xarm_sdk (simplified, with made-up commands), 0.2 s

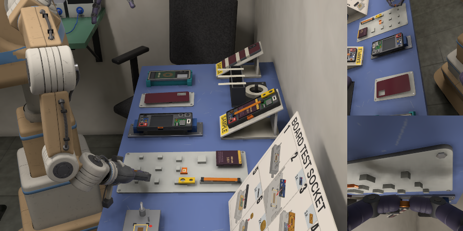R 193 -470 32, 60 54 -59, -67 74 0, 7, tips 0 -13 129, 0 11 130. L 296 65 302, -10 -74 -67, -83 43 -35, 126, tips 0 75 146, 0 -74 147. Base. Camera -22 -1456 800, 27 81 -51, 93 -35 -6
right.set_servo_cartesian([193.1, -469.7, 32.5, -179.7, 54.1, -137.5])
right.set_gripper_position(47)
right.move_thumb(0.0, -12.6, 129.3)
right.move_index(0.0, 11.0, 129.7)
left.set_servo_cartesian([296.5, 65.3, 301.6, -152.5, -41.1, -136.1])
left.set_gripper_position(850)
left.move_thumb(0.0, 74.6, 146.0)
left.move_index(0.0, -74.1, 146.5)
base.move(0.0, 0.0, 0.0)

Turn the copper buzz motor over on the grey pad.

right.set_servo_cartesian([193.0, -469.5, 33.4, -179.8, 54.1, -137.5])
right.set_gripper_position(0)
right.move_thumb(0.0, -8.4, 127.3)
right.move_index(0.0, 4.4, 126.7)
left.set_servo_cartesian([296.5, 65.3, 301.6, -152.4, -41.1, -136.1])
base.move(-0.1, -0.1, 0.0)
